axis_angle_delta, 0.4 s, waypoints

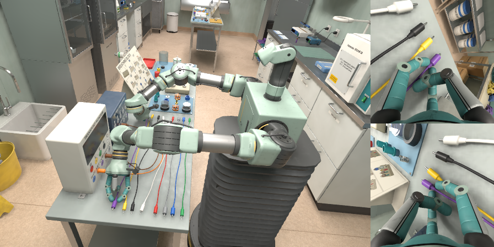R 589 -288 868, -12 -69 -72, 12 71 -70, 24, tips 0 28 103, 14 7 146, -13 7 146. L 599 283 868, -2 69 -72, -2 72 69, 23, tips 0 -29 103, 13 -7 147, -13 -7 146. Base. Camera 357 798 1614, 0 -82 -58, -100 -6 7

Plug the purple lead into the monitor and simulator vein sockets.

right position: -0.1 -0.3 -0.3; rotation: 0.61 -0.37 0.70 0.8; gripper: 2.5; thumb: 0.0 0.0 0.0; index: 0.0 0.2 0.2; middle: 0.0 0.2 0.1
left position: -0.1 0.3 -0.4; rotation: -0.81 0.30 -0.51 0.2; gripper: 2.6; thumb: 0.0 0.0 0.0; index: 0.2 -0.4 0.1; middle: 0.0 -0.3 0.2
base: 0.0 0.1 0.0
